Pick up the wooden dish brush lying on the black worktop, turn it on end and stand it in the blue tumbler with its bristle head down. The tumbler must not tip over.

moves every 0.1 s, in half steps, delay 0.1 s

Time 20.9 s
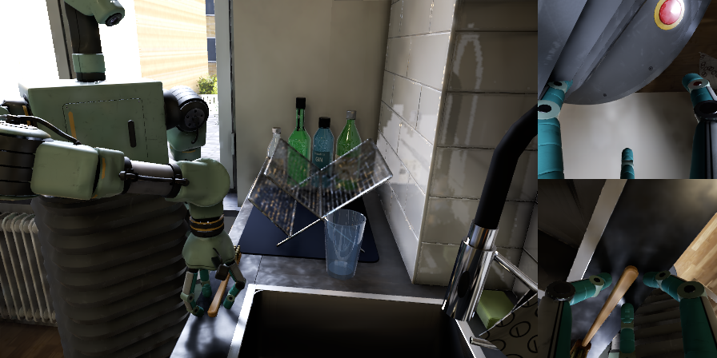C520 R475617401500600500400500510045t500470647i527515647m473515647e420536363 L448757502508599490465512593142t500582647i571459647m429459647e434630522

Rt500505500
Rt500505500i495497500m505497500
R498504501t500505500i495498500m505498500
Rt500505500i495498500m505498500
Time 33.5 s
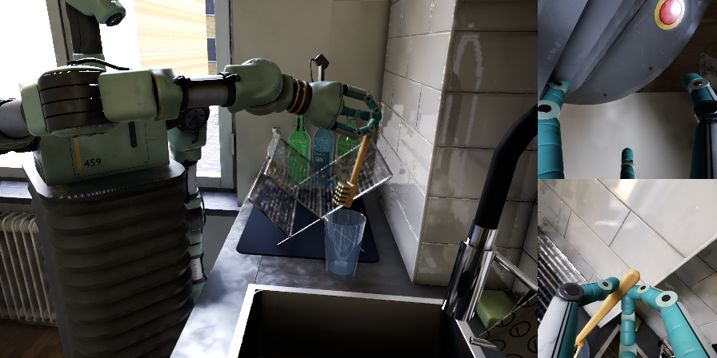C520 R551535435591526531534493406008t500481645i501507645m492506643e435521384 L448757502508599490465512593142t500582647i571459647m429459647e434630522

hold
hold
hold
hold
hold
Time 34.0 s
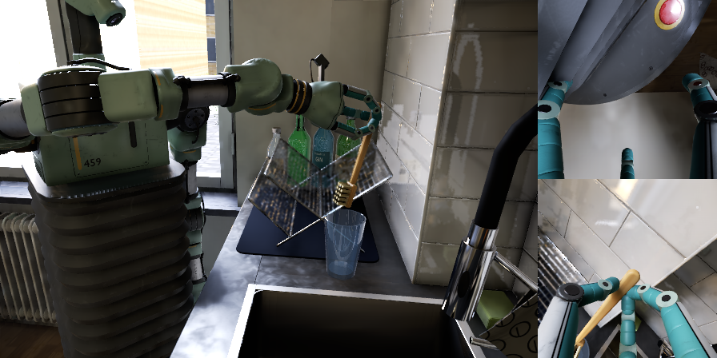C520 R551535435591526531534493406008t500481645i501507645m492506643e435521384 L448757502508599490465512593142t500582647i571459647m429459647e434630522

hold
hold
hold
hold
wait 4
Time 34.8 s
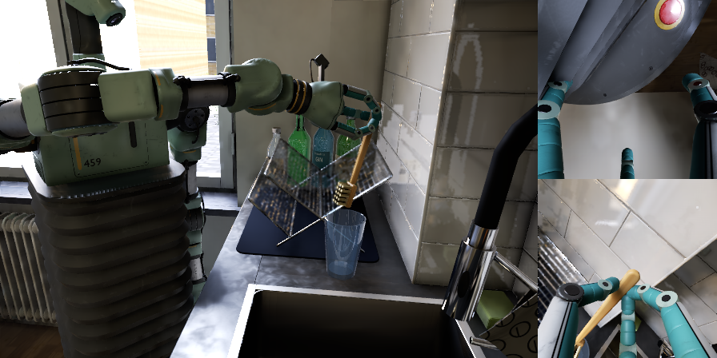C520 R551535435591526531534493406008t500481645i501507645m492506643e435521384 L448757502508599490465512593142t500582647i571459647m429459647e434630522

hold
hold
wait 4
R496506493500500494500
R494522487502500487500
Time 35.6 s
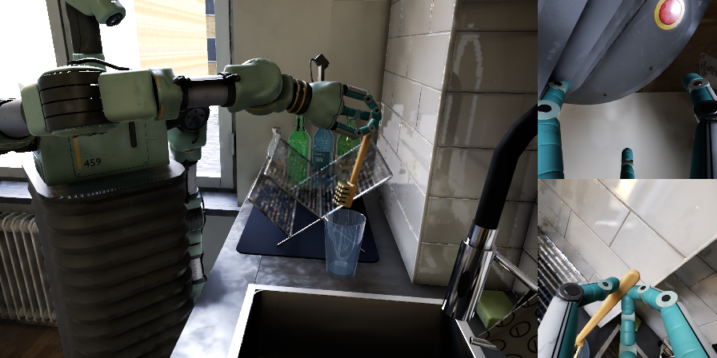C520 R551535435591526531534493406008t500481645i501507645m492506643e435521384 L448757502508599490465512593142t500582647i571459647m429459647e434630522

R483548484505500480500
R470566484507498475500
R459576487507500473500e476692467
R455578488507500473500e468714490
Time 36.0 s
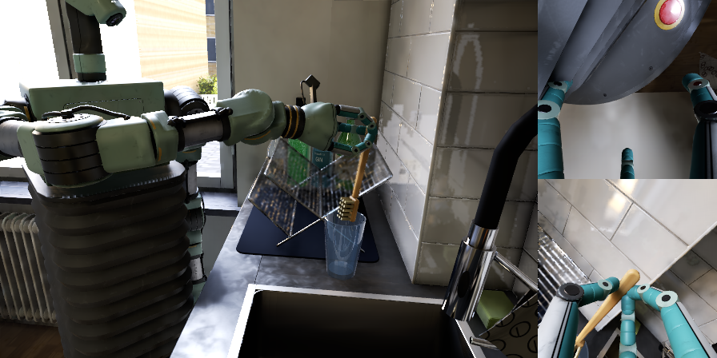C520 R548543432594515532533492406008t500481645i501507645m492506643e434537378 L448757502508599491465512593142t500582647i571459647m429459647e434630522

R454580491507500473500e459732522
R455584488507500473500e449722546
R457584489505502476500e445686555
R464578492504502478500e447642553
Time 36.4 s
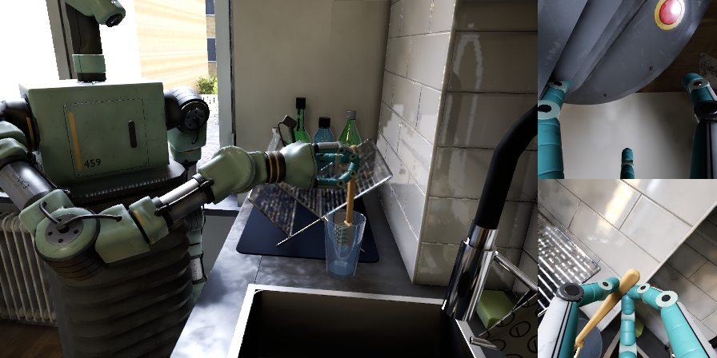C520 R540559430595497532532491406008t500481645i501507645m492506643e424583382 L448757502508599491465512593142t500582647i571459647m429459647e434630522

R476566495e460594543
R487550498502500493500e474560533
R494534500e487532520
R496520501e494518514
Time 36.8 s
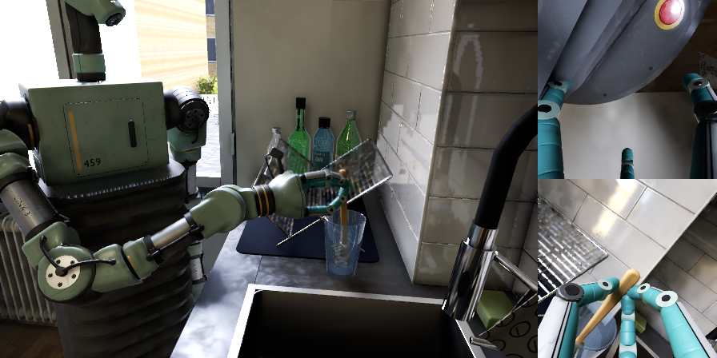C520 R537569429594491532531490405008t500481645i501507645m492506643e419596388 L448757502508599490465512593142t500582647i571459647m429459647e434630522

R496510501
R496502501
hold
R498500501500500500500
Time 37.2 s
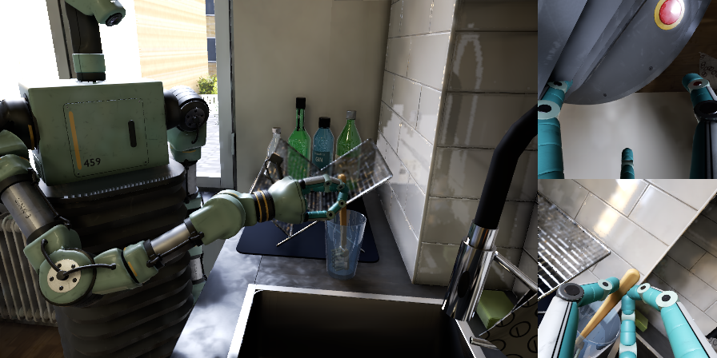C520 R537571429594490532531490405008t500481645i501507645m492506643e418598389 L448757502508599490465512593142t500582647i571459647m429459647e434630522

hold
hold
hold
hold
hold
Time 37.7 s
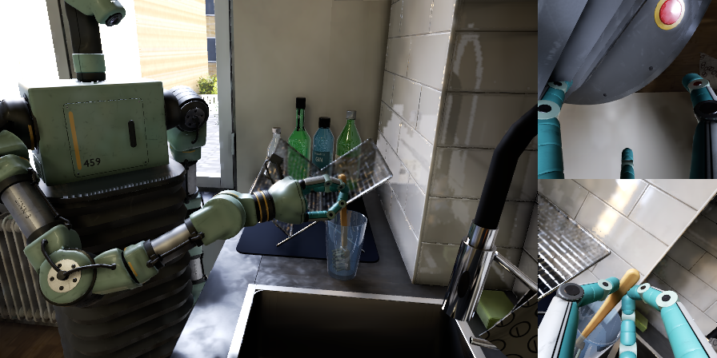C520 R537571429594490532531490405008t500481645i501507645m492506643e418598389 L448757502508599490465512593142t500582647i571459647m429459647e434630522

hold
hold
hold
Rm528482475
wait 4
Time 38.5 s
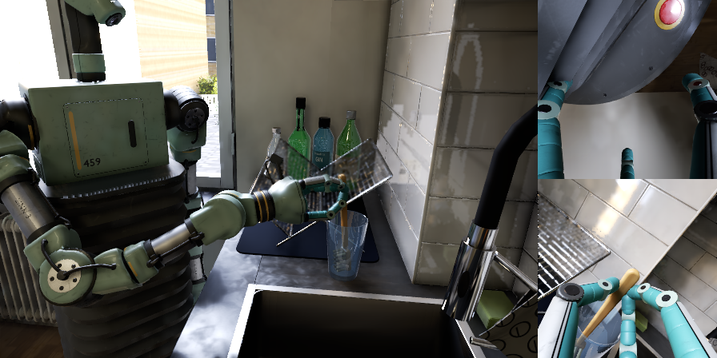C520 R537571429594490532531490405008t500481645i502507645m492506643e418598389 L448757502508599490465512593142t500582647i571459647m429459647e434630522

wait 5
Rt500529483i471479469m527483476
Rt500515493i484488487m514491490
Rt500499500i499500500m501500500
Rt500498500i501501500m499501500
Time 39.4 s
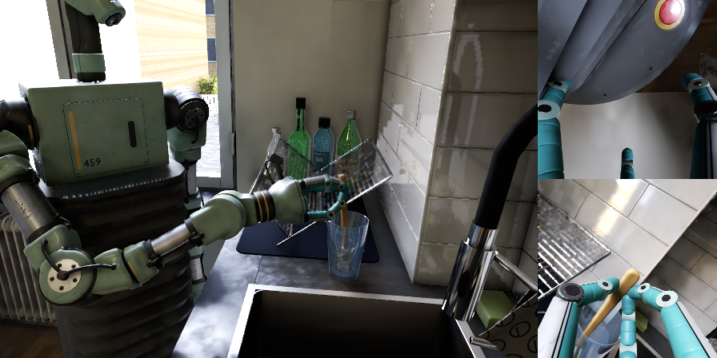C520 R537571429594490532531490405009t500481645i502507645m492506643e418598389 L448757502508599490465512593142t500582647i571459647m429459647e434630522

Rt500497500i502501500m498501500
Rt500497500i502501499m497501500
Rt500491500i512505500m491504501
Rt500490500i518507500m488506502
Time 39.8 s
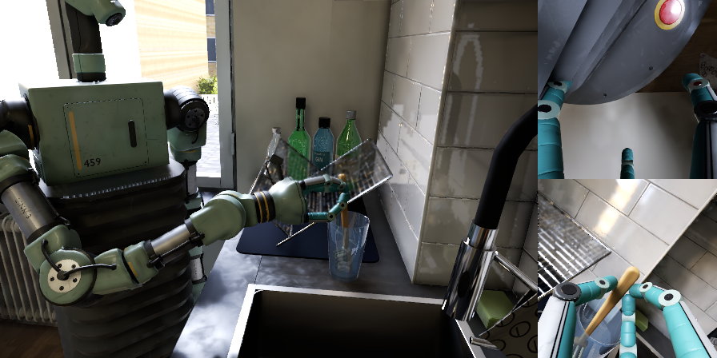C520 R537571429594491532531490405016t500476646i505509645m489508643e418598389 L448757502508599490465512593142t500582647i571459647m429459647e434630522

R496496501t500494500i518506501m489506502
Rt500500501m492504502
Rt500501501i508502501m494503502
R489496499t500493500i512505500m488506501
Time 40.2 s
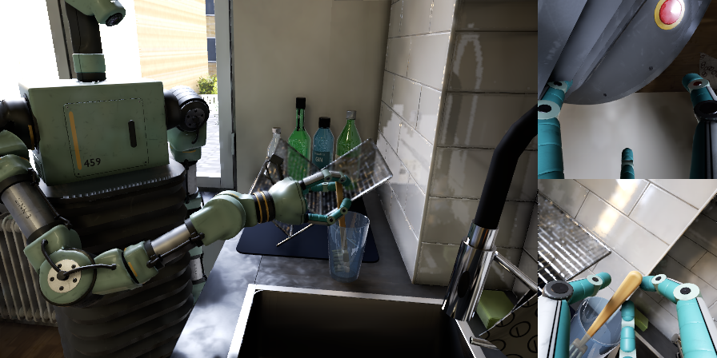C520 R537571429594491532531490405040t500469646i523515646m477514645e418598389 L448757502508599490465512593142t500582647i571459647m429459647e434630522

R477496494t500485500i516508501m484508501
R461494488e473522493
R443490481e459536495
R424482474e448546499
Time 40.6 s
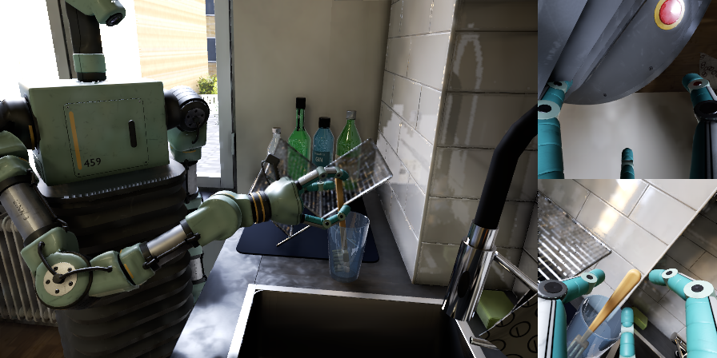C520 R534571428594491532531490405071t500456647i537522647m463521647e414601388 L448757502508599490465512593142t500582647i571459647m429459647e434630522

R406472471e438544489
R404466470m499501500e439530478
R413464473
R433468478
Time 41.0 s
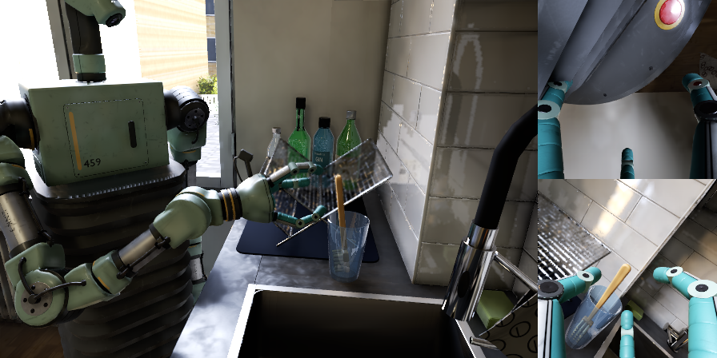C520 R518566423594491532531490405074t500455647i539523647m461522647e404607385 L448757502508599491465512593142t500582647i571459647m429459647e434630522

R450474485
R468482490
hold
hold
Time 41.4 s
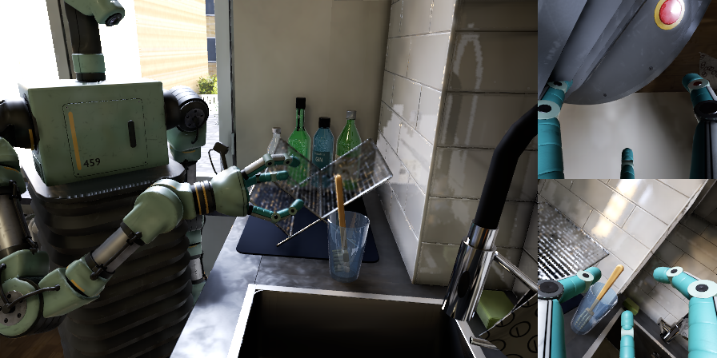C520 R510563420594491532531490405075t500455647i539523647m461523647e400608382 L448757502508599491465512593142t500582647i571459647m429459647e434630522

hold
hold
hold
hold
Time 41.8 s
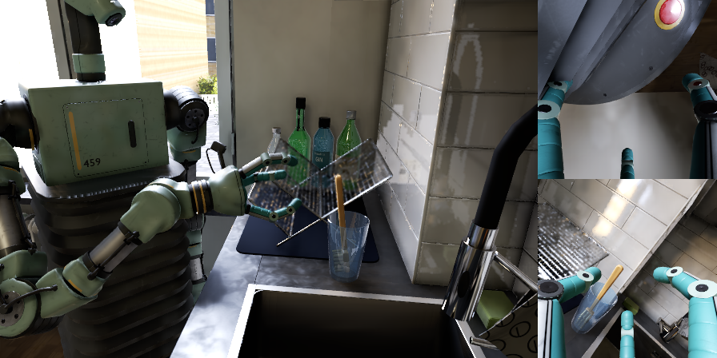C520 R510563420594491532531490405075t500455647i539523647m461523647e400608382 L448757502508599490465512593142t500582647i571459647m429459647e434630522

hold
hold
hold
hold
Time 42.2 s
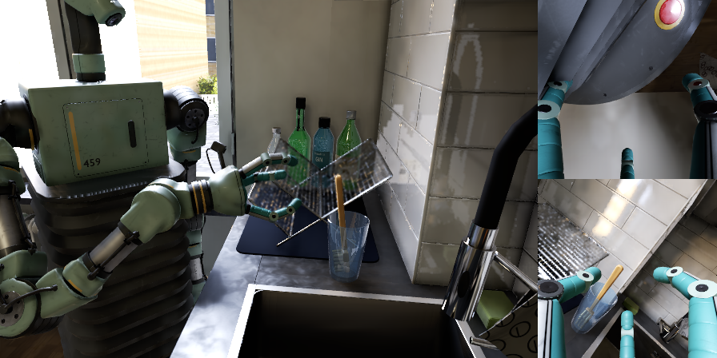C520 R510563420594491532531490405075t500455647i539523647m461523647e400608382 L448757502508599491465512593142t500582647i571459647m429459647e434630522

done
